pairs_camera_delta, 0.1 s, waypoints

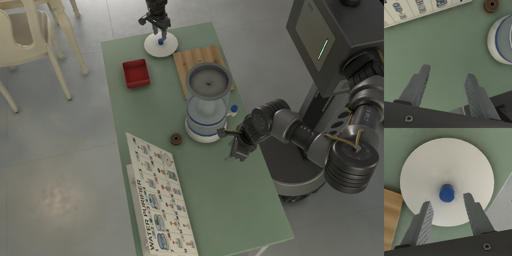R -154 -449 1724, 0 49 87, -75 -57 32, 44. L 129 80 1204, -30 40 87, 27 -84 47, 51. Camera 2077, 0 -49 -87

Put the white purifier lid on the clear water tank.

R: position x=+0 y=+0 z=-1 rotation rx=+0.0 ry=+0.0 rz=+0.3 | L: position x=+4 y=+37 z=+29 rotation rx=+0.7 ry=-1.8 rz=+0.3
